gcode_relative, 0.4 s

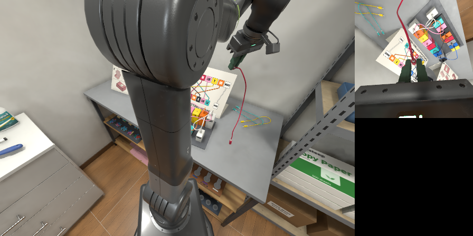R 404 -288 446, 38 3 -92, -31 95 -10, 11. Base. Head -7 44. Camera -88 -11 672, 71 -8 -70, -12 -99 0

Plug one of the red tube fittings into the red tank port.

G91 G1 X0.0 Y0.0 Z0.0 A0.0 B0.0 C0.0 S0.0
